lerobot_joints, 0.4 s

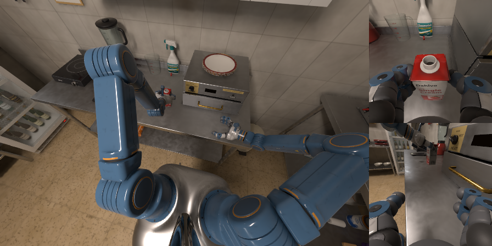R joints 43 62 18 109 66 47 -80, 457 -98 88, 33 92 -21, 94 -34 0, 85, tips 0 -55 116, 15 53 117, -15 53 117. L joints 4 46 -15 121 -4 -55 81, 577 276 138, 89 11 -43, 12 -99 0, 48, tips 0 36 116, 15 -35 118, -16 -34 118. Torso joints 311. Camera 47 17 730, 51 13 -85, 25 -97 0
{"right_j1.pos": 43.4, "right_j2.pos": 61.6, "right_j3.pos": 18.3, "right_j4.pos": 109.4, "right_j5.pos": 66.0, "right_j6.pos": 47.1, "right_j7.pos": -79.7, "right_grip.pos": 74, "right_thumb_x.pos": 0.0, "right_thumb_y.pos": -54.8, "right_thumb_z.pos": 116.1, "right_index_x.pos": 15.4, "right_index_y.pos": 53.0, "right_index_z.pos": 117.2, "right_middle_x.pos": -15.2, "right_middle_y.pos": 53.1, "right_middle_z.pos": 117.2, "left_j1.pos": 4.4, "left_j2.pos": 45.9, "left_j3.pos": -15.1, "left_j4.pos": 121.3, "left_j5.pos": -3.8, "left_j6.pos": -54.8, "left_j7.pos": 80.8, "left_grip.pos": 42, "left_thumb_x.pos": 0.0, "left_thumb_y.pos": 36.2, "left_thumb_z.pos": 115.5, "left_index_x.pos": 15.0, "left_index_y.pos": -34.8, "left_index_z.pos": 117.6, "left_middle_x.pos": -16.1, "left_middle_y.pos": -34.5, "left_middle_z.pos": 117.6, "t1.pos": 310.7}

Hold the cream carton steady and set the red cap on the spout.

{"right_j1.pos": 43.4, "right_j2.pos": 61.3, "right_j3.pos": 18.4, "right_j4.pos": 109.6, "right_j5.pos": 66.0, "right_j6.pos": 47.1, "right_j7.pos": -79.7, "right_grip.pos": 75, "right_thumb_x.pos": 0.0, "right_thumb_y.pos": -55.9, "right_thumb_z.pos": 115.9, "right_index_x.pos": 15.4, "right_index_y.pos": 53.4, "right_index_z.pos": 117.1, "right_middle_x.pos": -15.2, "right_middle_y.pos": 53.5, "right_middle_z.pos": 117.2, "left_j1.pos": 3.9, "left_j2.pos": 51.4, "left_j3.pos": -15.8, "left_j4.pos": 103.8, "left_j5.pos": 1.9, "left_j6.pos": -44.1, "left_j7.pos": 81.4, "left_grip.pos": 29, "left_thumb_x.pos": 0.0, "left_thumb_y.pos": 27.5, "left_thumb_z.pos": 113.3, "left_index_x.pos": 15.2, "left_index_y.pos": -26.2, "left_index_z.pos": 114.6, "left_middle_x.pos": -14.1, "left_middle_y.pos": -25.5, "left_middle_z.pos": 115.6, "t1.pos": 309.1}
